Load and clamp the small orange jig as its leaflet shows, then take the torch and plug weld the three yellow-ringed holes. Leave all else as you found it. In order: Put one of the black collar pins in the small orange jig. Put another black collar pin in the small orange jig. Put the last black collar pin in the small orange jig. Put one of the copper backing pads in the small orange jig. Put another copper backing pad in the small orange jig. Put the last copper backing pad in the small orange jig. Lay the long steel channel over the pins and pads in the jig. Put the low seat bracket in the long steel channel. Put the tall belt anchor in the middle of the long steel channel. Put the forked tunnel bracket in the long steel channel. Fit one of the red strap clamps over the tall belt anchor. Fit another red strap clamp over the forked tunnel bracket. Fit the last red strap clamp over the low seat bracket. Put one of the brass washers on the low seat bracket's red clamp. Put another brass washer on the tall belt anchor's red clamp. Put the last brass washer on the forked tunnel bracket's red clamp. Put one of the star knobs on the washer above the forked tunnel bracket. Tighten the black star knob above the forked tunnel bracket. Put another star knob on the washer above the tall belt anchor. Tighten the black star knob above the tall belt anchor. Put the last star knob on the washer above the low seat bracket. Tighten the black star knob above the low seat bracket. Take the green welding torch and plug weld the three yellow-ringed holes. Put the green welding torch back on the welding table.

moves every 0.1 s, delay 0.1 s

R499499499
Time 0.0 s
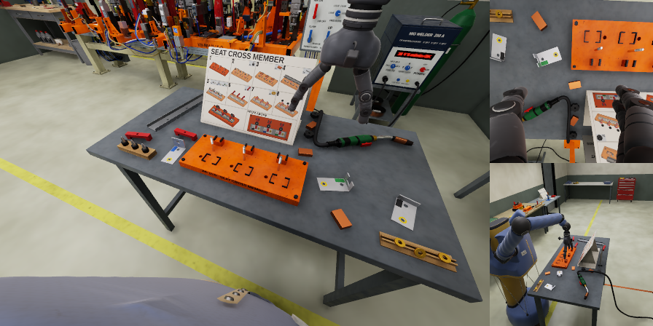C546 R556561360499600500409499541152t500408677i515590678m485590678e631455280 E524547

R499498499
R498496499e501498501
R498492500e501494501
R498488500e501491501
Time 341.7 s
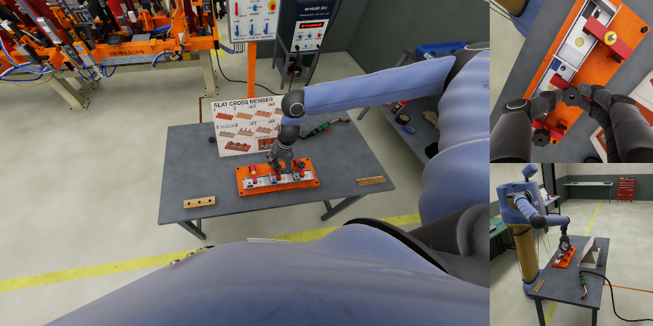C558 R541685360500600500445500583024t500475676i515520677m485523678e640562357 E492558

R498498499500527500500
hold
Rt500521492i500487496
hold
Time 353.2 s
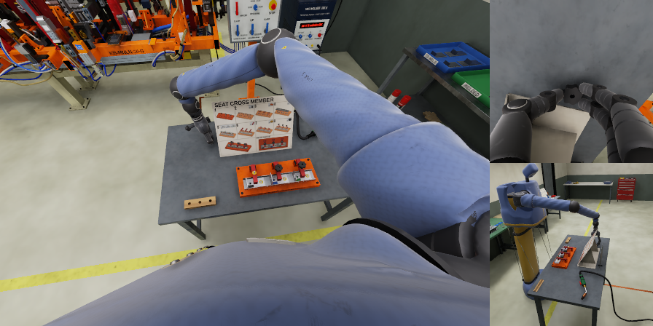C558 R448703419516599507463500593026t500475676i515523678m485524678e522565380 E492558

R491499498
hold
hold
hold
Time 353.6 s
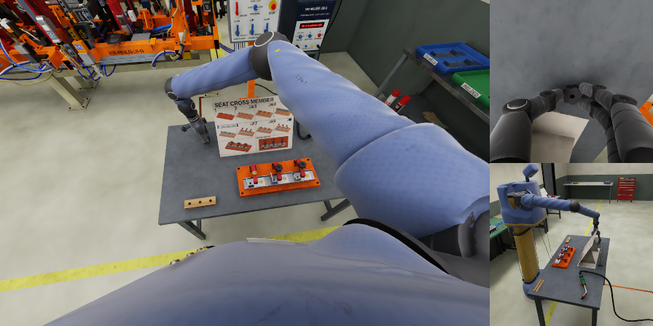C558 R444703418516598507463500593026t500475676i515523678m485524678e519566379 E492558

Rt500506498i500494498m500495499
Rt500502500i500498500m500498500
Rt500499500i500501500m500501500
Rt500498500i500502500m500502500
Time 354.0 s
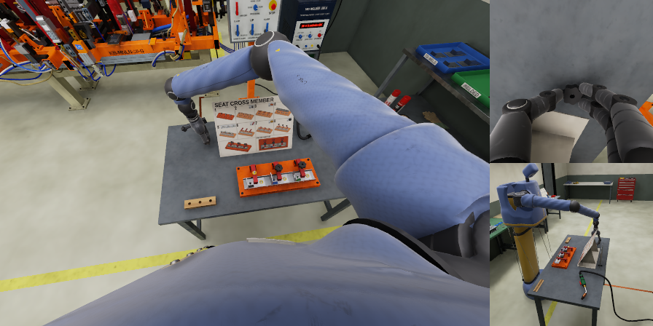C558 R444703418516599507463500593027t500474677i515523679m485524678e519566379 E492558

Rt500497500i500504500m500504500
Rt500496500i500505500m500505500
Rt500495500i500507500m500505500
Ri500505500
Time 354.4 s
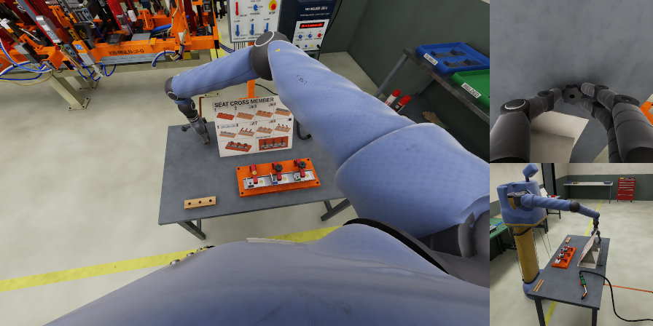C558 R444703418516599507463500593035t500470677i515528679m485528678e519566379 E492558

hold
hold
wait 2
R500499500497499505500t500498500i500502500m500503500
R501499500495498510500
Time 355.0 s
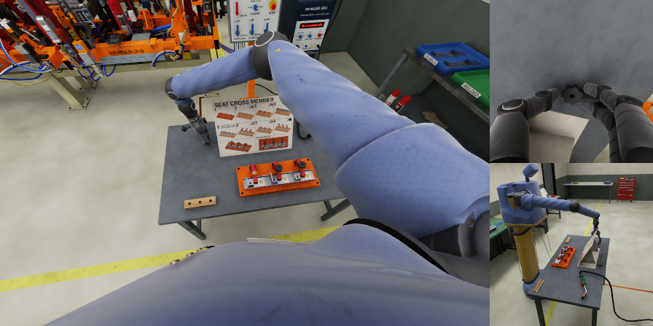C558 R444703418516599507463500593041t500467677i515531679m485531678e519566379 E492558

R503499501495499512500t500498500
R501499500496499510500
R500498500498499506500
hold
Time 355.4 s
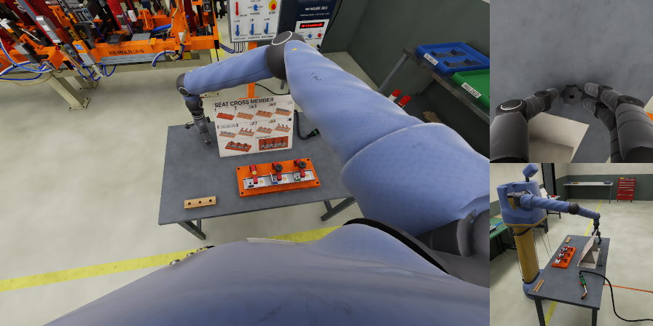C558 R444703419502600501461500592045t500465677i515533679m485533678e532567382 E492558

hold
hold
Rt500505500i500494500m500495500
R500499499t500506500m500494500
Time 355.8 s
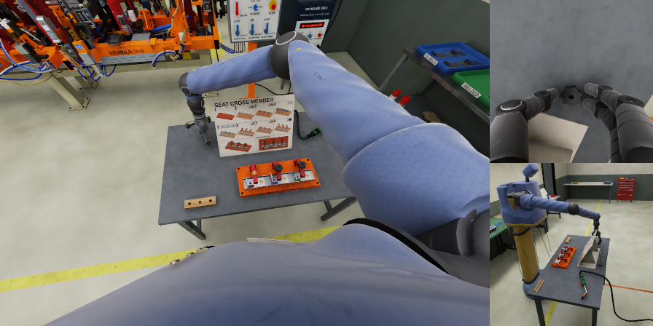C558 R444703419500600500460500592045t500465677i515533679m485534678e534567382 E492558

Ri500494500
Rt500506500i500493500m500494500
Rt500506500i500493500m500494500
Rt500506500i500493500m500494500
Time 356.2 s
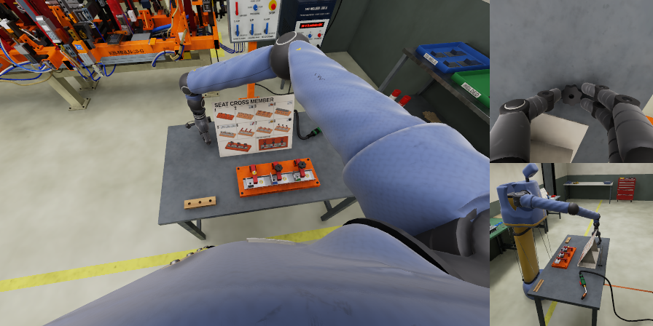C558 R444703419500600500460500592033t500471677i515527679m485528678e534568382 E492558

Rt500501500i500498500m500494500
Rt500505498i500495498m500496499
Rt500513495i500489496m500491497
Rt500521492i500484494m500486495
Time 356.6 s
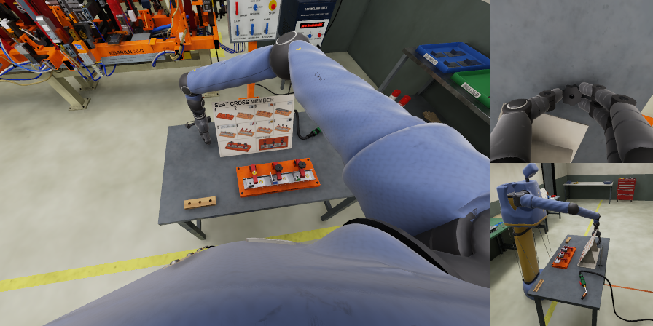C558 R444703419500600500460500592027t500474677i515523679m485524679e534567382 E492558

Rt500522491i500484494m500485494
Ri500483494m500484494
hold
hold
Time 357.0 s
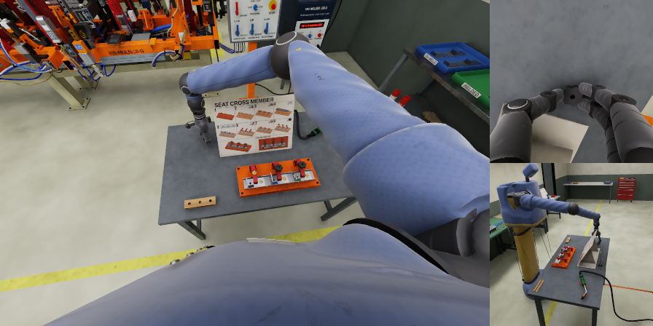C558 R444703419500600500460500592024t500476676i515522678m485523678e534568382 E492558

R499487498500499500500
R499477496500496500500e501484502
R499476489500485500500
R499484480500473499500
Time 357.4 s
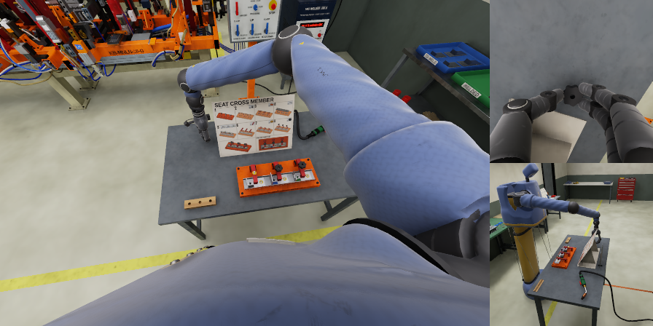C558 R444698418500600500456500590024t500476676i515522678m485523678e535564383 E492558

R497490475500466499500
R497493473500463500500e494480501
R497494473499462500500
R497494473499461500500
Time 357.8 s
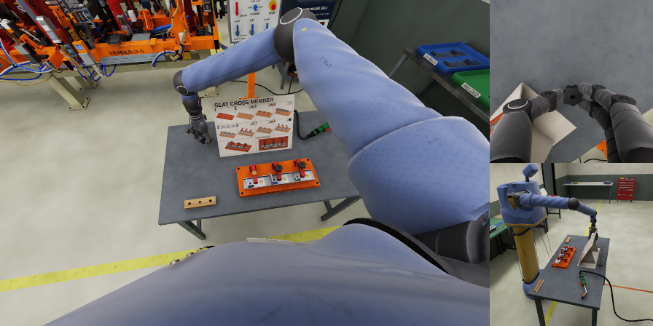C558 R443694408500600501418499558024t500476676i515522678m485523678e535555383 E492558

R497494472500461499500
R497494473500461499500e488480498
R497493473499461500500e487477497
R499494474499462500500
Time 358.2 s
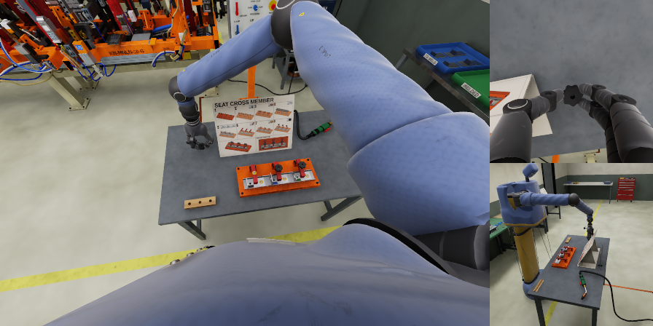C558 R442692397500600501400500504024t500476676i515522678m485523678e532546383 E492558

R503493476500462500500
R507494478500461500500e494479497
R511494481499461499500
R515494484499461499500
